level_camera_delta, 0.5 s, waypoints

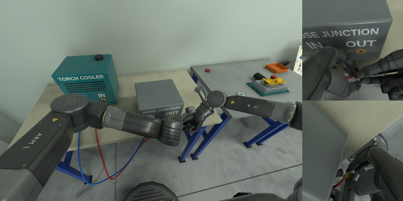R 124 506 297, -90 31 -30, 31 95 6, 5, tips 16 35 124, 24 58 126, 6 52 123, -10 43 56, -22 42 51. L 100 513 292, 43 89 10, 52 -16 -84, 19, tips 15 -29 125, 24 -65 126, 7 -62 126, -10 -40 66, -22 -39 60. Base. Head -9 46. Camera 561, 0 73 68, 100 0 0

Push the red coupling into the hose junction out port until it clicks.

R500500500500500500495t502508498i498492497m500500500r500500500l500500500 L499498499500500500499t500499500i500503500m500498499r500500500l501500500 B500500500
